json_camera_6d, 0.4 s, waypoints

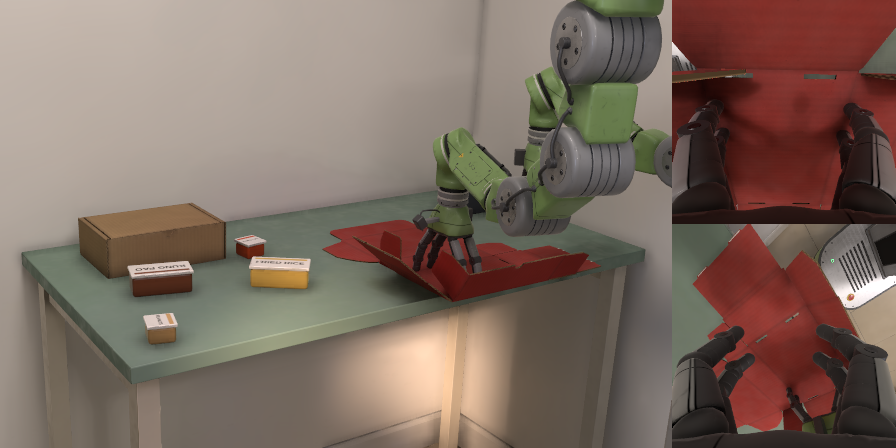R 406 -19 1829, -1 95 32, -4 32 -95, 81, tips 18 -53 148, 18 44 147, -18 43 147, -18 -45 147. L 220 103 1792, -4 95 30, -53 -27 80, 126, tips 18 75 146, 18 -76 146, -18 -76 146, -18 75 146. Base. Camera 634, 3 -95 -30
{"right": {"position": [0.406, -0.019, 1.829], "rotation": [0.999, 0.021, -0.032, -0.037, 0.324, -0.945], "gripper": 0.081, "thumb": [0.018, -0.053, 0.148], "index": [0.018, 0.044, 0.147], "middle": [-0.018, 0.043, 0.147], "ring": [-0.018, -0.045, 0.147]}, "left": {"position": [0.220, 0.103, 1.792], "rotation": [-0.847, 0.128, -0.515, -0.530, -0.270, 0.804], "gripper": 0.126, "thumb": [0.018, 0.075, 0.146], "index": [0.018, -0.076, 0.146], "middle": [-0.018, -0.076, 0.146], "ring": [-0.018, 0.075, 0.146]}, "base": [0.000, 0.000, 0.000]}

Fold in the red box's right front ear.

{"right": {"position": [0.483, -0.006, 1.824], "rotation": [0.794, 0.186, -0.578, -0.604, 0.341, -0.720], "gripper": 0.085, "thumb": [0.018, -0.051, 0.147], "index": [0.018, 0.051, 0.147], "middle": [-0.018, 0.051, 0.146], "ring": [-0.018, -0.051, 0.147]}, "left": {"position": [0.220, 0.115, 1.794], "rotation": [-0.844, 0.131, -0.520, -0.535, -0.262, 0.803], "gripper": 0.119, "thumb": [0.018, 0.075, 0.147], "index": [0.018, -0.068, 0.149], "middle": [-0.018, -0.066, 0.149], "ring": [-0.018, 0.074, 0.146]}, "base": [0.000, 0.000, 0.000]}
